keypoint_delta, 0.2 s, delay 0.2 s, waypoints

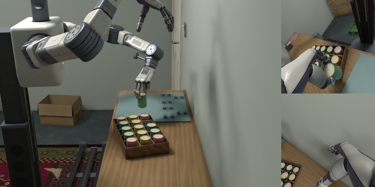R 47 237 1356, 0 100 0, 100 0 6, 96, tips 15 -12 123, 21 106 124, 4 106 125, -13 107 122, -28 104 102. L -6 622 1679, 0 100 1, 52 0 85, 39, tips 15 -18 124, 24 -73 126, 6 -72 125, -10 -42 56, -22 -42 51. Base. Camera 786, -1 34 94, 100 2 0

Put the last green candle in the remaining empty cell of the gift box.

R501499500 L515502441493500487508499511t501487498i499508499m500507499r500500500l501501501 B500501500
